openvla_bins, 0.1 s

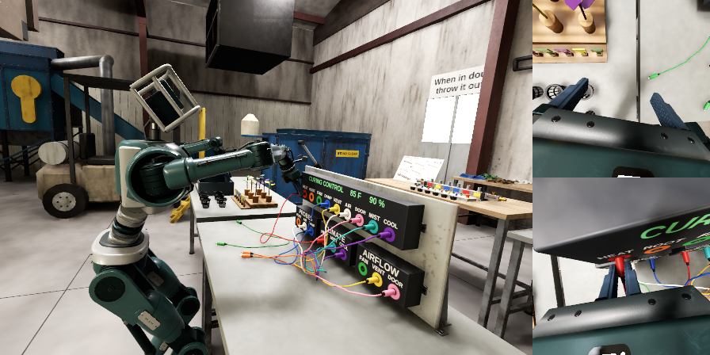R 157 67 1183, 45 83 32, 33 18 -93, 13. L -212 0 1465, 32 93 19, 10 17 -98, 110. Base. Camera 469, 5 -99 -16

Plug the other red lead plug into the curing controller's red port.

128 128 128 128 127 128 88 128 128 128 128 128 128 255 128 128 128
